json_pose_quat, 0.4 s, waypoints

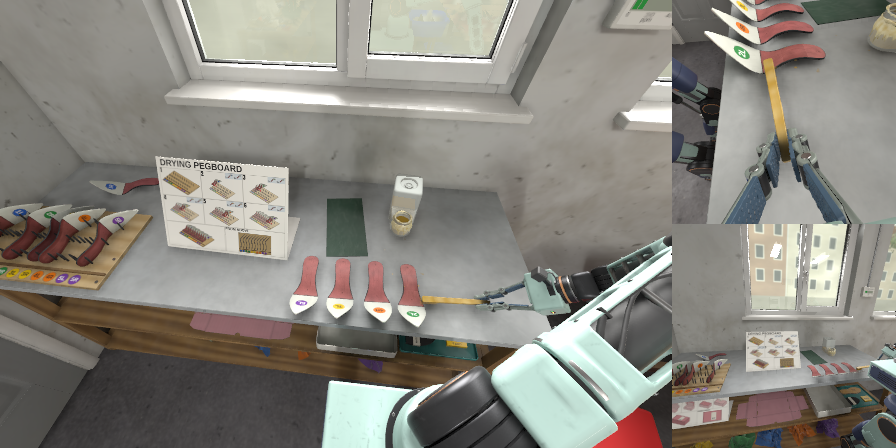R 383 -238 32, 11 67 -73, 98 4 18, 13. Base. Head 6 49. Camera -2 142 763, 66 7 -75, 10 -99 0
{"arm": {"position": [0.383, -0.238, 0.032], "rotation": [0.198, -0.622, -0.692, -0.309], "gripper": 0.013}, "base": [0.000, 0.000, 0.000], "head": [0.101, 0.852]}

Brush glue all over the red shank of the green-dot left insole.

{"arm": {"position": [0.383, -0.175, 0.034], "rotation": [0.193, -0.626, -0.690, -0.308], "gripper": 0.009}, "head": [0.098, 0.850]}
